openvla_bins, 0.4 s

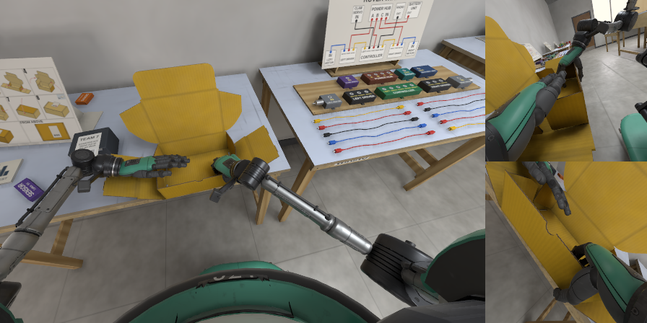R -66 60 630, -9 49 86, -63 -70 34, 59, tips 16 13 125, 20 86 125, 4 87 124, -12 81 122, -27 83 110. L -253 76 592, 50 64 58, -81 58 6, 30, tips 55 -104 74, 27 -144 97, 4 -153 102, -18 -145 97, -40 -123 85. Base. Head -5 50. Camera 1337, 1 -59 -81

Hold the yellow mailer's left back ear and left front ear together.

128 128 128 128 128 128 151 128 128 128 128 128 128 128 128 128 128 128 128 128 128 128 129 131 128 128 127 128 79 128 128 128 128 128 128 128 128 128 128 128 128 129 129 128 128 128 128 128 128
